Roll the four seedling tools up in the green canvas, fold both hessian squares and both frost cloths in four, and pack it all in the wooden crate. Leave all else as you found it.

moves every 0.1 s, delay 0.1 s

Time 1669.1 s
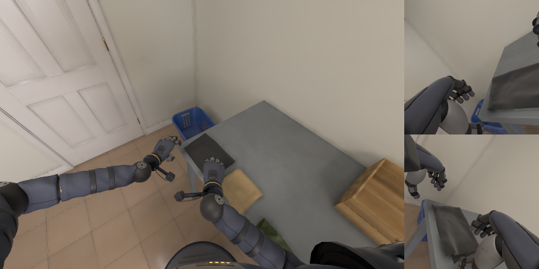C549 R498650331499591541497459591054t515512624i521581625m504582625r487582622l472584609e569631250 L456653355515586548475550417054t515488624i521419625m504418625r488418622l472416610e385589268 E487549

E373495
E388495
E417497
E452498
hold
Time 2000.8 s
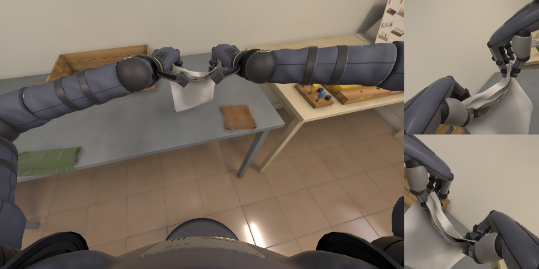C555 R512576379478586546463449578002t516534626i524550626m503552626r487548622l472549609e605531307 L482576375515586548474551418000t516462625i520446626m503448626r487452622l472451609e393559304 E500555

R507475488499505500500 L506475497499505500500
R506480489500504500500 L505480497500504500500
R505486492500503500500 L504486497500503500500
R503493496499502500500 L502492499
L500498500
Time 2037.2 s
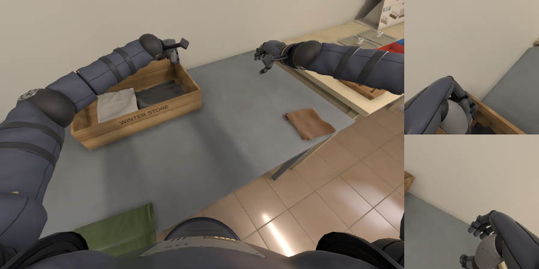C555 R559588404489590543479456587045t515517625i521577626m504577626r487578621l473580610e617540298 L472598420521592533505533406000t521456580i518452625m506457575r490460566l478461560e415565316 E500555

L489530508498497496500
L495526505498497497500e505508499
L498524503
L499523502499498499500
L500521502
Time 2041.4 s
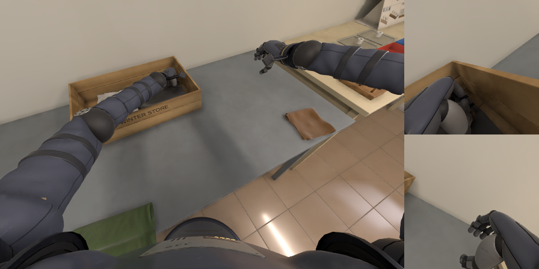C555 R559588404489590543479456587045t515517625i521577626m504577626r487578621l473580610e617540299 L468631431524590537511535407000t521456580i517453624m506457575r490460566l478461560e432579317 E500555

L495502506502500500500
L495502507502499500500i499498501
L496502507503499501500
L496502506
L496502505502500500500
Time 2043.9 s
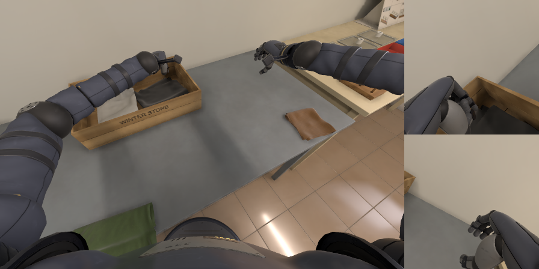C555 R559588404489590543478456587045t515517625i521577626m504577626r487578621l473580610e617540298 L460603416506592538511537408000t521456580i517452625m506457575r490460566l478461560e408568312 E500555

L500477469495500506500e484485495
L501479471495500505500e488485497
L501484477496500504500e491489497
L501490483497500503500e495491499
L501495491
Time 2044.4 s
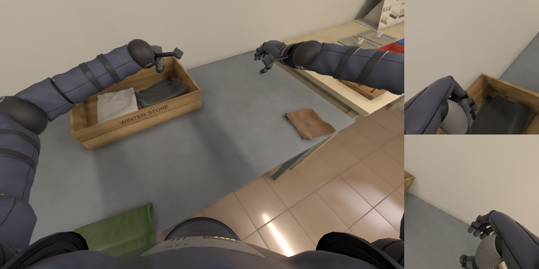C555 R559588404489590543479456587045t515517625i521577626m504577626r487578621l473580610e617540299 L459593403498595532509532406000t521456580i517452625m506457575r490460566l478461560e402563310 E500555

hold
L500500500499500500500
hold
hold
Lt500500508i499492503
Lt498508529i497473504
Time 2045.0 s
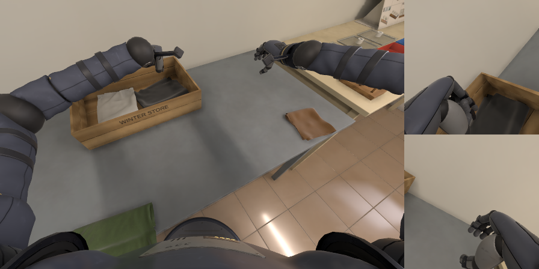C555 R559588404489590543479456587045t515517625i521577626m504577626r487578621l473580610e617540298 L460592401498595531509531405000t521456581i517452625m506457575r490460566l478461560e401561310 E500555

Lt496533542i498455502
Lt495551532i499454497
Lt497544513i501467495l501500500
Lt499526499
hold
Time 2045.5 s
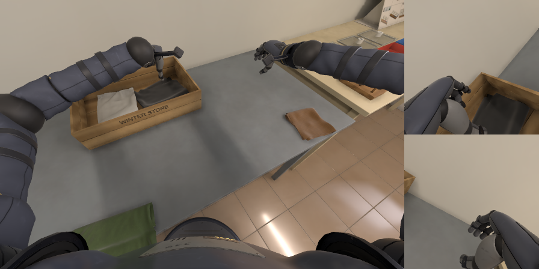C555 R559588404489590543479456587045t515517625i521577626m504577626r487578621l473580610e617540298 L460592401498595531509531405064t516506625i515397625m506457575r490460566l478461560e401561310 E500555

hold
L501501508500499499500t499500500
L502503517501499497500t499493502i499507502m500500499r500500499l500500499
L503506524502498495500t499494501i499503501m500500499r500499500
L503508528502498494500i499504501m500499500
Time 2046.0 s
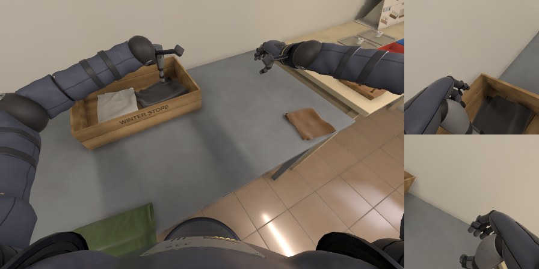C555 R559588404489590543479456587045t515517625i521577626m504577626r487578621l473580610e617540299 L460593406500595532511531406066t515508624i515398625m506457574r490460566l479461559e405563312 E500555

L503509529502498494500t500496500i500505501m500500501
L503509527503497494500t500496500i500506500l500500501
L504510524503497494500t500496500i500504500
L504511521503498494500t500496500i500506500
L503512517503498495500t500496500i500504500
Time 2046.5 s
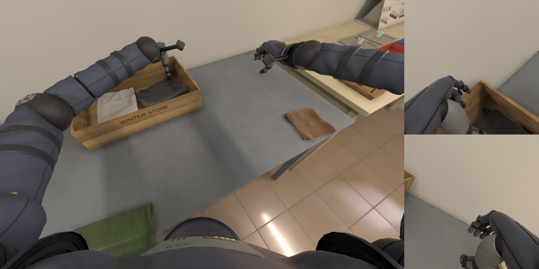C555 R559588404489590543479456587045t515517625i521577626m504577626r487578621l473580610e617540298 L462598420509593535518533407056t515501625i515405626m506456575r490459566l478461560e414566315 E500555

L503512514503498495500t500492500i500507500
L504512512502499495500t500497500i500501500m500500499l501500499e512505503
L504514511502499496500t501492500i501508500m500500497r500500498l501500498e512504503
L504515510503498496500t500497500i500503500m500500499r500501500l501500500
L503516509503498496500t500493500i500510500m500500501
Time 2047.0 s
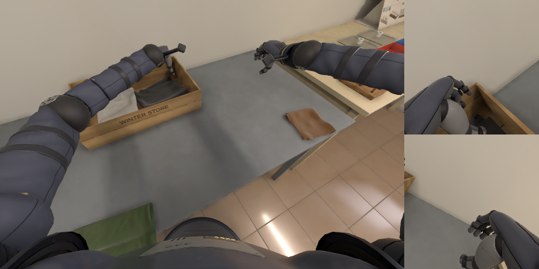C555 R559588404489590543479456587045t515517625i521577626m504577626r487578621l473580610e617540299 L465606429517590539525535410042t515492625i515415626m506456573r490459565l479461559e423570317 E500555

L503517508502499496500t500492500i500504500r500500501l500500501
L503518507502499497500t500494500i500507500
L502517505502498497500t500498500i500505500
L502515503502499497500t500498500i500505500
L501512501502499498500t500497500i500504500
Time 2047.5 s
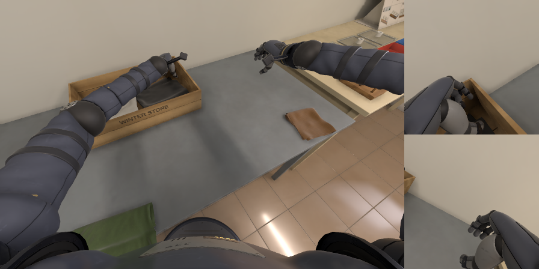C555 R559588404489590543479456587045t515517625i521577626m504577626r487578621l473580610e617540298 L466616433522588543529536412030t515485625i515424626m506456574r490460566l479461560e429575317 E500555

L500508501t500496500
L500504500t500498499i500503499
Lt500493499i500508499m500500499r500500499l500500499
Lt500498500i500499500m499500500r500500499l500499500
Li500497500m500500501r500501500l501500500
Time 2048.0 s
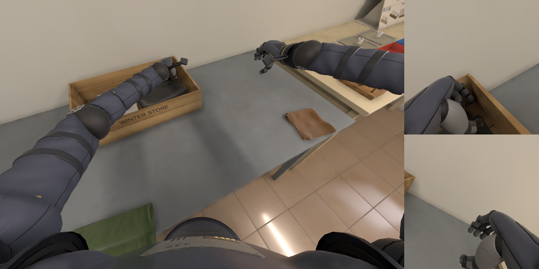C555 R559588404489590543479456587045t515517625i521577626m504577626r487578621l473580610e617540298 L467619433522587545530537412020t515479624i515431625m506457574r490460566l479461559e430576317 E500555

L500501500m500500501r500500501
L501504502
L502508503
L504511504
L504513504
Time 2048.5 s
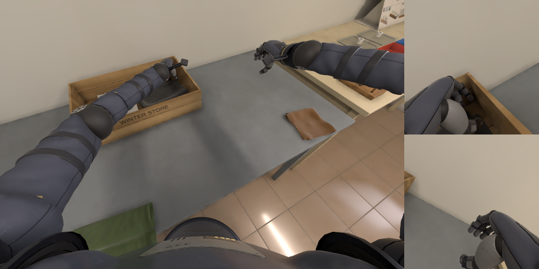C555 R559588404489590543479456587045t515517625i521577626m504577626r487578621l473580610e617540298 L467621434522587545530537412023t515479624i515426625m506457575r490460566l479461560e434577318 E500555

L502512502
L501510501
L501508501
L500506500
L500505500
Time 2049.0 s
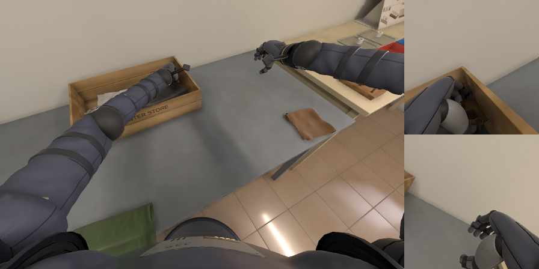C555 R559588404489590543479456587045t515517625i521577626m504577626r487578621l473580610e617540298 L468627435522587545530537412023t515479624i515426625m506457575r490460567l479461560e439578318 E500555

L500505500
L501504499
L500504498t500502500
L501504495498500499500
L503504492496499499500
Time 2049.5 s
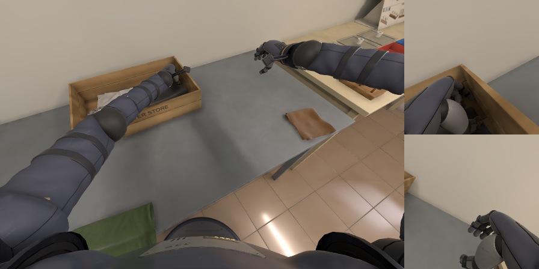C555 R559588404489590543479456587045t515517625i521577626m504577626r487578621l473580610e617540299 L469628435523587544531537412020t516477624i515426625m506457575r490460567l479461560e438579318 E500555

L503503489495499499500t499505501
L503503488495499498500t498506501e487501498
L503503488495499498500t498507501e487500498
L503503488495499499500t498507501
L503503489496500499500t498507501
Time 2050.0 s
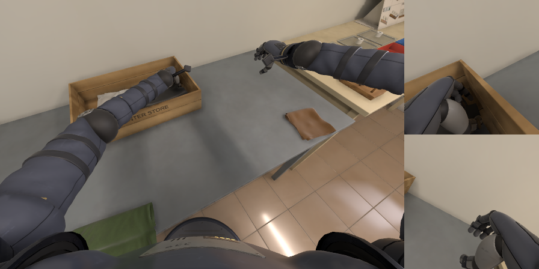C555 R559588404489590543479456587045t515517625i521577626m504577626r487578621l473580610e617540299 L470629429525589538533529410021t516477624i515426625m506457575r490460567l479461560e433579317 E500555

L503504489496500499500t498507501
L503504489495500499500t497507500
L502504490495499499500
L502504491496499499500t497507500
L502504491497500499500
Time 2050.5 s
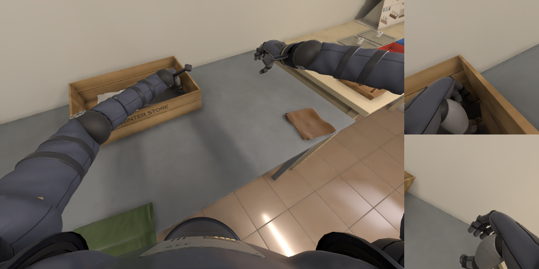C555 R559588404489590543479456587045t515517625i521577626m504577626r487578621l473580610e617540299 L472629423527591531535521409023t515480624i515426625m506457575r490460567l479461560e428580315 E500555

L501504493498500499500t497506501
L500504495498499500500
hold
L500504498499500500500
hold
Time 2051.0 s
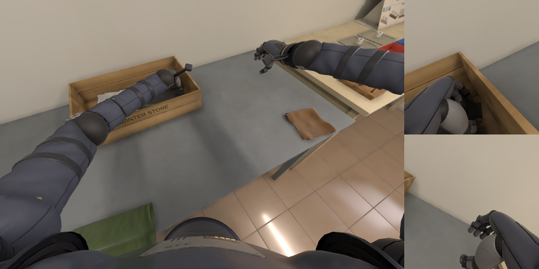C555 R559588404489590543479456587045t515517625i521577626m504577626r487578621l473580610e617540299 L473629421528592529536518408024t515481625i515426625m506457575r490460567l479461560e427580315 E500555

Lt498504500
hold
Lt499502500
L500504499500503501500t500495499i500505499m500500499r500500499l500500499
L500504499500506500500t500497500i500502500l499500500
L501504500499509500500t500497500i500502500
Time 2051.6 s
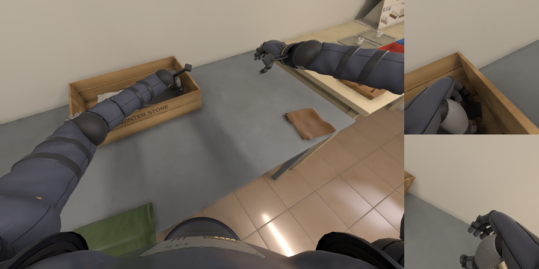C555 R559588404489590543479456587045t515517625i521577626m504577626r487578621l473580610e617540299 L473629420529592527532517407020t516478624i515429625m506457574r490460566l479461559e426580315 E500555

L501503500497510500500t500492499i501507499m500500497r500499498l500499498
L501503500496509500500t499500500i499500500m500500501r500500501l501500500
L501503501497508500500t499495499i500505499m500500499r500500499l501500499
L501502501496506499500t498502501i499499501m500500502r500500501l500500501
L500502501495505499500t499497500i500504500m500499500
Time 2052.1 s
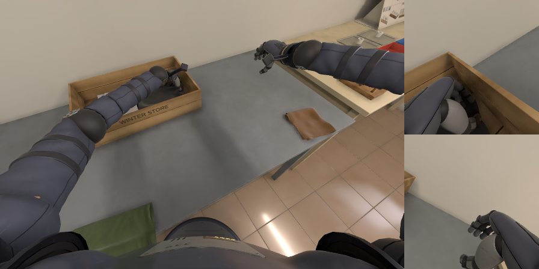C555 R559588404489590543479456587045t515517625i521577626m504577626r487578621l473580610e617540299 L474630420534593516517511402012t516472623i515433625m506457573r490460565l479461559e427578316 E500555

L500502501494503499500t500489498i501511498m500500498r500499498l500500498
L500502501493501499500t500486496i502515496m500500497r500500497
L500502502493501499500t500492498i501508498m500500497r500500497l501499497
L500501502494500499500t499500500i500500501m500500497r500500497l501499498
L500500501495500500500t499503502i499496502m500500497r500500497l501499498
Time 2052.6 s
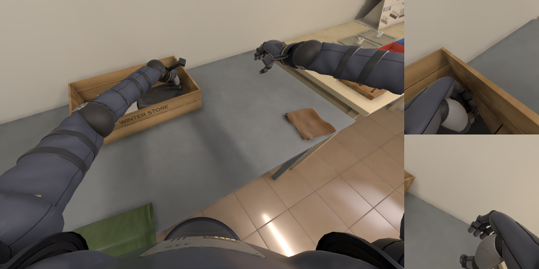C555 R559588404489590543479456587045t515517625i521577626m504577626r487578621l473580610e617540298 L474631420536593504514499401000t516461621i517444622m506457570r490459562l479460556e433575318 E500555

L500500500496500500500t499504502m500500497r500500497l500500498
Li499497501m500499498r500499498l500500498
L500501500499500500500m500499500r500499500l499500500
Lt500502501m500500502r500500502l500500501
Lt500503501i500498501m500501503l500500502
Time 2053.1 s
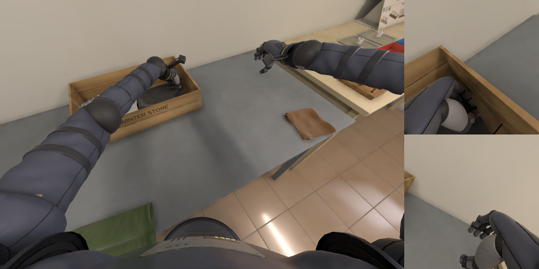C555 R559588404489590543479456587045t515517625i521577626m504577626r487578621l473580610e617540299 L475631420537593499514494401001t515464623i516441624m507456567r490459560l478460554e438573320 E500555

Lm500501503r500500502l501501502
Lr500500502l501501502
Lm500500502
Lt499502501i499497501r500500502l500500501
Lt499505501i499495501m500500502l500500502
Lt499507501i499493501m500500502r499500502
Lt499507501i499493501m500500502l500500502
Lt499506500i499493500m500500502r500500502
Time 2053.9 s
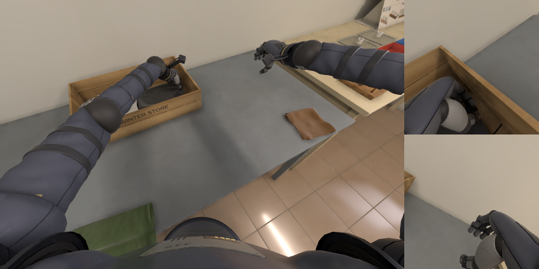C555 R559588404489590543479456587045t515517625i521577626m504577626r487578621l473580610e617540299 L475630420537593499514494401007t515470624i516438625m507457573r490459565l479461559e438573320 E500555

Lt500505500i499493501r500501501
Lt500504500i499493501
Lt499500500i499496501
Lt500496500i500501500
Lt501490498i501506498m500500498r500499498l500500498
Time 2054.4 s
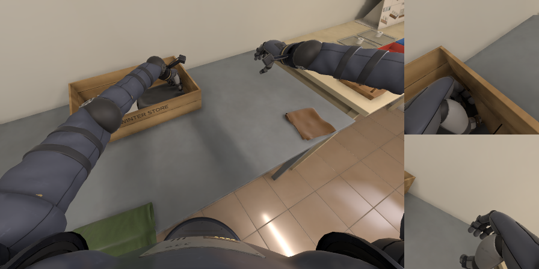C555 R559588404489590543479456587045t515517625i521577626m504577626r487578621l473580610e617540299 L475630420536593499514494401013t515474624i515435625m507457574r490460566l479461559e438573320 E500555

Lt501485497i501512497m500500497r500500497
Lt501487496m500500497r500500497l501500497
Li501507498m500500497r500500497
Lt499498500i500502500m500500497r500500497l501499498
Lt499502501i499497501m500500497r500500497l501499498
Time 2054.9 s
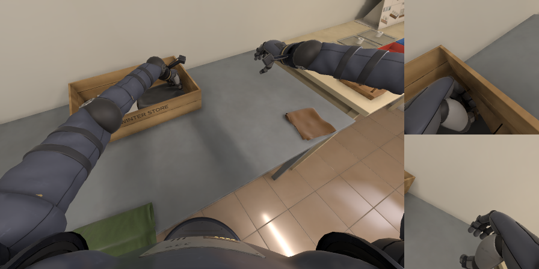C555 R559588404489590543479456587045t515517625i521577626m504577626r487578621l473580610e617540299 L474631420536593499514494401000t516461621i517445622m507457570r490460562l479461556e438573320 E500555

Lm500500497r500500497l500500498
Lt500501501i500499501m500500497r500499498l500500498
Ll500499498
Lm500499498r500499499
Lt499497499i500503499r500499499l500499499
Lt500496499i501505499m500499498r500499498
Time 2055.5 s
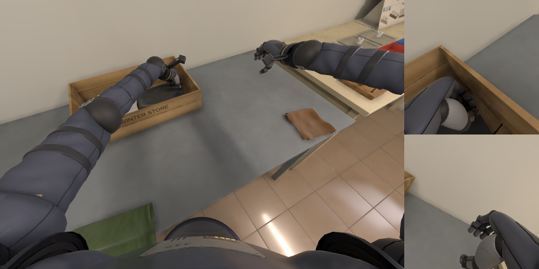C555 R559588404489590543479456587045t515517625i521577626m504577626r487578621l473580610e617540299 L474631420536593499514494401000t516461622i516445624m507456565r490458558l478459552e438573320 E500555

Ll500499499
Lt500499500i500501500r500499499l500500499
Lt500497499i500503499
Lt499495499i500504499
L500500500t500493498i501506498
L500498499501500501500t500491497i501508497m500500499r499499499
L499496499502500502500
L498493498503500502500t500495499i501504499
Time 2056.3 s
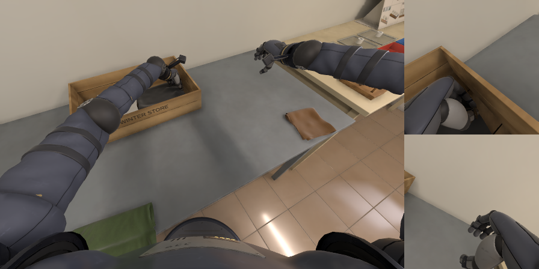C555 R559588404489590543479456587045t515517625i521577626m504577626r487578621l473580610e617540298 L474630420535594500514495401000t516460623i516445624m507455563r490457556l478459551e437573319 E500555

L499491497504500502500t499498500i500502500e482498498
L499490496504500503500m499500501r500501501l501500501
L499490496505500503500t500497499
L499490495505500503500t500496499i501504499m500500502
L498490494505500503500r500500501
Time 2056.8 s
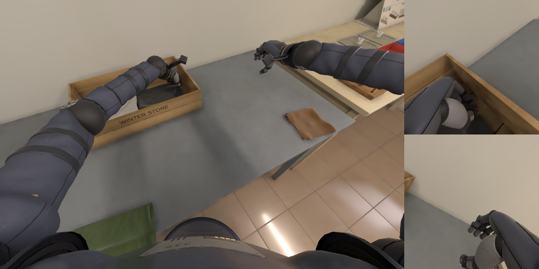C555 R559588404489590543479456587045t515517625i521577626m504577626r487578621l473580610e617540298 L473625418530595509514505401000t516460623i516445625m506455564r490458557l479459552e426573317 E500555

L497489494505500504500
L497489494505500504500
L497489494505500503500
L497491494504499503500
L497494495503499502500
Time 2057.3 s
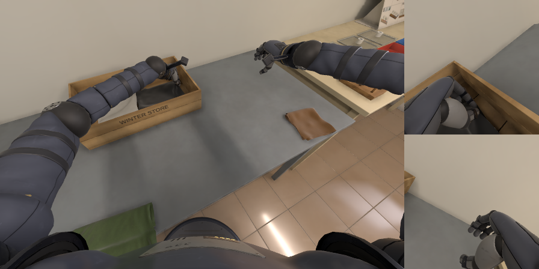C555 R559588404489590543479456587045t515517625i521577626m504577626r487578621l473580610e617540299 L471619415523596518514515402000t516460624i517445625m507455565r490458558l479459552e418572315 E500555

L499495497502500501500
hold
hold
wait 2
L499500501501500501500
L497501503502500501500
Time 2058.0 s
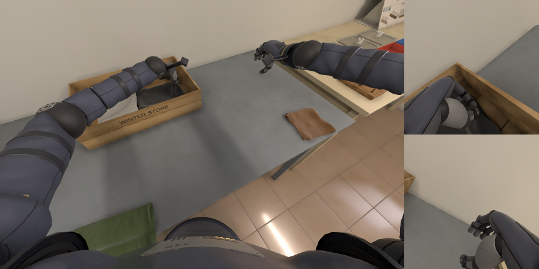C555 R559588404489590543479456587045t515517625i521577626m504577626r487578621l473580610e617540298 L471618414522595520514517402000t516460624i517445625m507455565r490458558l479459552e417572315 E500555

L496502505502499500500
L495502506503498500500e500497501
L496502507503498500500e502499501
L496502507503499501500
L496503506503499501500
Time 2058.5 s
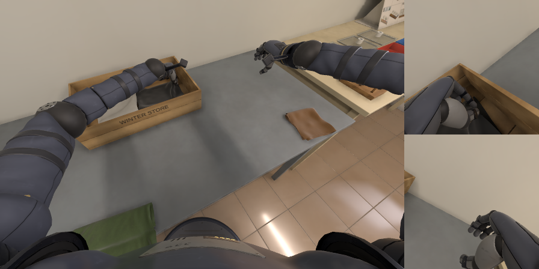C555 R559588404489590543479456587045t515517625i521577626m504577626r487578621l473580610e617540298 L469619418521595525516522404000t516460624i517445625m507455565r490458558l479459552e418572315 E500555

L496504506503498500500
L497505506503499500500
L497505506503499500500
L497505506503499500500
L498505506502499500500
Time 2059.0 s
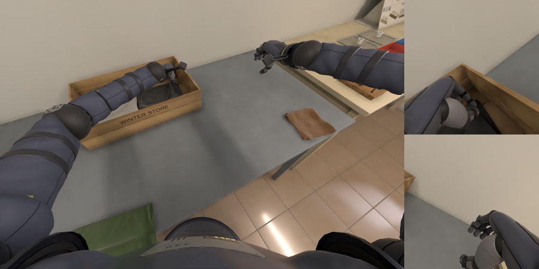C555 R559588404489590543479456587045t515517625i521577626m504577626r487578621l473580610e617540298 L467621421519593530518527405000t516460624i517445625m507455565r490458558l479459552e419574315 E500555

L499505505502499500500
L499505504502499499500
L499505503502499500500
L499504503
hold
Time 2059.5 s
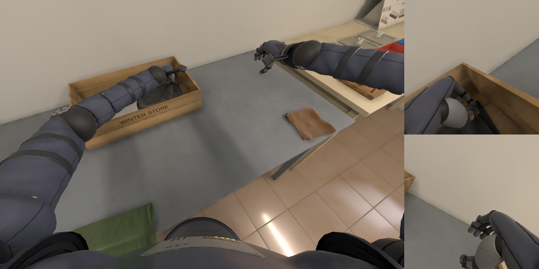C555 R559588404489590543479456587045t515517625i521577626m504577626r487578621l473580610e617540298 L466624424519592534520531407000t516460624i517445625m507455565r490458558l479459552e422576315 E500555

hold
hold
hold
L500501502
L500503505500500499500
L501504507
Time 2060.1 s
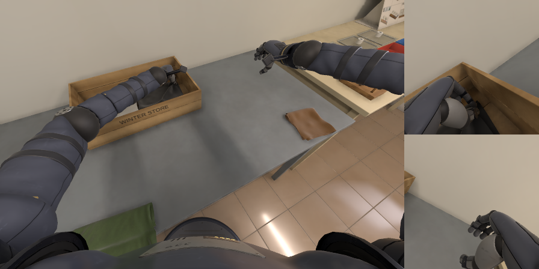C555 R559588404489590543479456587045t515517625i521577626m504577626r487578621l473580610e617540299 L466625425519592534520531407000t516460624i517445625m507455565r490458558l479459552e423576315 E500555

L502505507500500499500
L502505505499500499500
L501505503499500498500
L501506501498501498500
L500506500497501498500
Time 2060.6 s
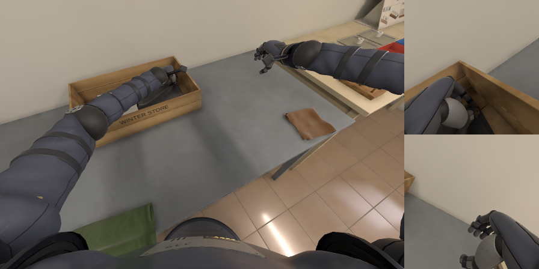C555 R559588404489590543479456587045t515517625i521577626m504577626r487578621l473580610e617540298 L467628428522592533520529406000t516460624i517445625m507455565r490458558l479459552e428576317 E500555

L501503501
Ll500500501
L500499501t500498499i500502499m500500502r500500502
L499499502501500500500t499504500i499497500m500501505l501502503
Lt499510501i498491501m500501507r500503505l501503504
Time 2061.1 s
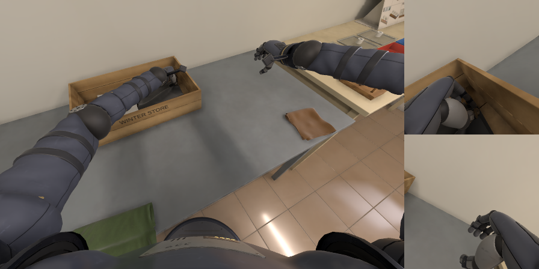C555 R559588404489590543479456587045t515517625i521577626m504577626r487578621l473580610e617540299 L467629428523592531520526406000t516460623i517445625m507456566r490458559l478459553e430576317 E500555

L499500502501500500500t499508501i499494501m499500504r500501503l500501505
L499499502t500511500i499491500m499500502r500500502l500500504
L499498502501500500500t500506501i500497500m500500502r500500502
L499498502502500501500t500511500i500493500m500500502r500501503
L499496502t500508500i500496500m500500502r500500502
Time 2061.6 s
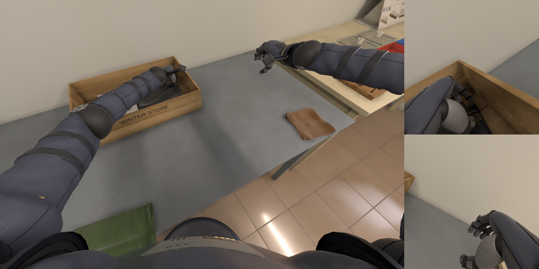C555 R559588404489590543479456587045t515517625i521577626m504577626r487578621l473580610e617540299 L467628430523592533520528406012t515472624i515435625m506456573r490459564l479461559e431576317 E500555

L498493502502499502500t500509500i500495500r500500502
L497488503502499503500i500496500r500500501
L498483500502499503500t499500500
L498479496502499504500t500498500
L497475489501500505500e477489498
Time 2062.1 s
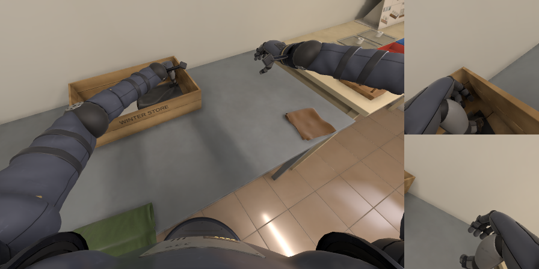C555 R559588404489590543479456587045t515517625i521577626m504577626r487578621l473580610e617540298 L465622430518591536520533408024t515481624i516428625m506456574r490460566l479461559e429575317 E500555

L495472481500501505500i499499500
L493470475499501506500
L493469472498501507500t500502500i500498500
L495470470498501507500i500498500
L496471469497502507500t500503500i500497500
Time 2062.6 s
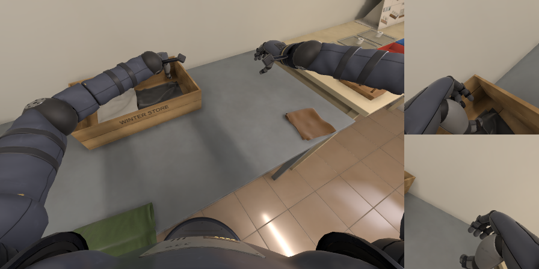C555 R559588404489590543478456587045t515517625i521577626m504577626r487578621l473580610e617540298 L462604417507593536514535407025t515481624i515426625m506456574r490460566l479461559e411567313 E500555

L497475469497502507500e479484493
L498478470497501506500t500502500i500498500e482482494
L498483475496501505500e487487495
L499488482497501503500e492491497
L500494491e496496498
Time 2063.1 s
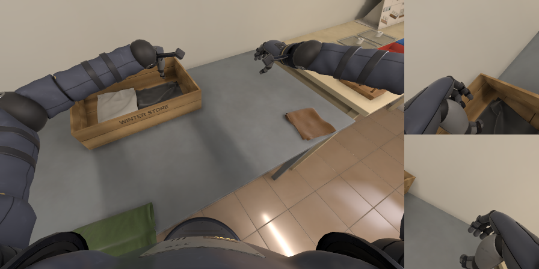C555 R559588404489590543479456587045t515517625i521577626m504577626r487578621l473580610e617540299 L460593402498595532509532406028t515483624i515423625m506456574r490460566l479461559e402560310 E500555

L500499497499500501500
hold
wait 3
Lt500501500i500498500m500500501
Lt500507501i501491501m499499511r500501505l500501501
Lt500517501i503482501m499491532r499499525l502503513
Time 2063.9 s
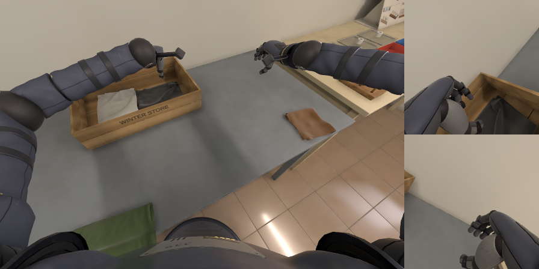C555 R559588404489590543479456587045t515517625i521577626m504577626r487578621l473580610e617540298 L460593401497595531509531405030t515484624i515422626m506456575r490460566l479461559e402560310 E500555

Lt500524499i505476499m498463546r497473550l499491538
Lt500521498i502482498m499441536r498439547l493458546
Li503490498m499450516r499441525l491438527
Lm500476501r500468504l495448503
Lm500492499r500486498
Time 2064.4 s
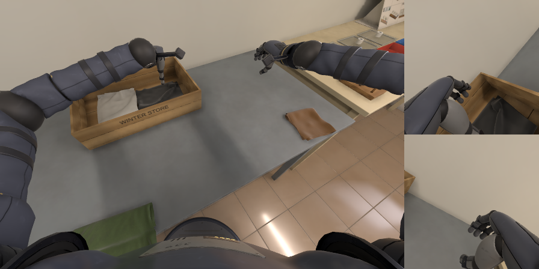C555 R559588404489590543479456587045t515517625i521577626m504577626r487578621l473580610e617540298 L460593401497595531509531405096t515511623i519396625m504402626r488408623l473423610e402560310 E500555

Lr500492499l501491496
Ll500496498
Lm500499500
hold
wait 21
R495499491t500499500 L502498491500503500500t500495501i500506501m500505500r500505500l500503502
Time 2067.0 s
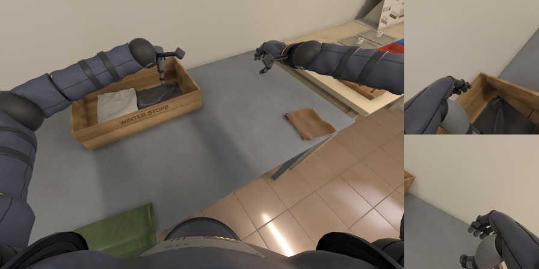C555 R559588404489590543479456587045t515517625i521577626m504577626r487578621l473580610e617540298 L460593401497595531509531405096t515512623i521394624m504394625r488393622l472395602e402560310 E500555

R489498481499499500500t500498500i500501500m500501500r500501500l500501500 L504495482500505500500t500491502i500509502
R483496472498499499500 L505493473501507500500t500493501i500507501m500505500r500504500l500503502
R479495466498499499500t500498500i500502500m500502500r500502500l500502500 L507492467501509500500t500494500i500505500m500505500r500504500l501504502
R478495463497499499500 L507492465500509500500t500496500i500504500m500505500r500504500
R478496463497499499500t500498500i500502500l500502500e504494494 L507492465500509500500t500496500i500504500m500505500r500508500l500506503e482495486
